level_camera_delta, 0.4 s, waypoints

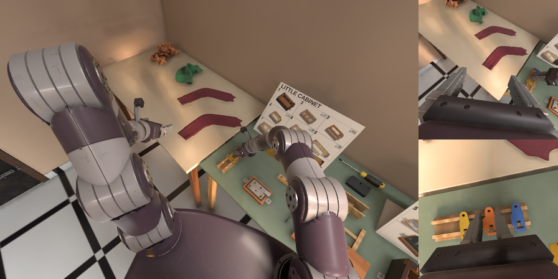R 156 832 534, -34 86 37, 74 0 67, 29. L -201 550 473, 17 66 73, 96 5 -27, 94. Base. Camera 860, 0 81 59, 100 0 0

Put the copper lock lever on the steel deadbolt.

R500488499500500500490 L500500500500500500500 B500500500
